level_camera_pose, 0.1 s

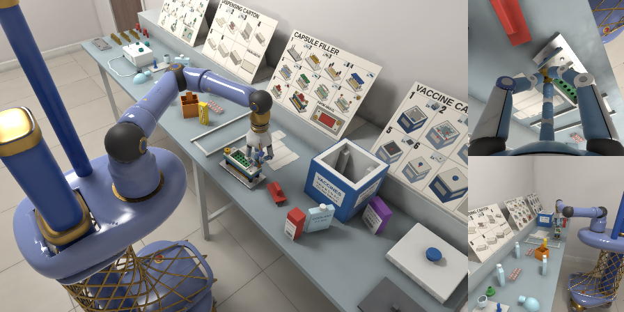R 88 807 818, 2 100 0, -87 2 49, 12, tips 0 -13 144, 19 0 145, -7 8 144. Base. Camera 906, 0 69 72, 100 0 0
R522702454502600500413502549012t500500500i500500500m500500500 B500500500

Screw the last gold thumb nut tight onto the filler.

R521704454500600501413500550016t500522487i464490476m523483478
